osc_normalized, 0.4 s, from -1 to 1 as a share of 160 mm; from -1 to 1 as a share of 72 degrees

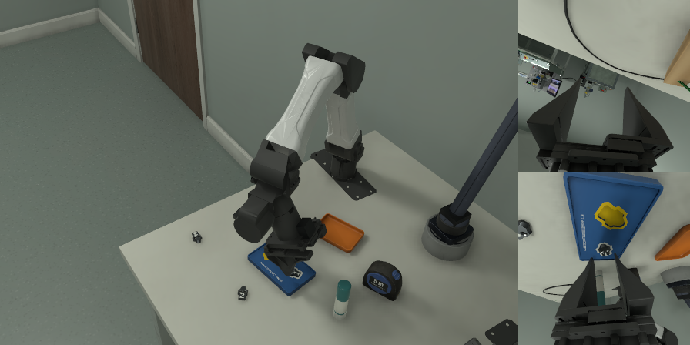R 344 -91 834, -25 40 -88, -85 -52 1, 35. L 287 310 919, 79 -9 -61, -5 98 -21, 75. Camera 726 465 1685, -36 -65 -67, -88 48 0

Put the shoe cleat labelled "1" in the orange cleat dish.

[-0.017, 0.024, -0.029, 0.004, -0.005, 0.023, 0.07, 0.000, 0.000, 0.000, 0.000, 0.000, 0.000, -1.00]
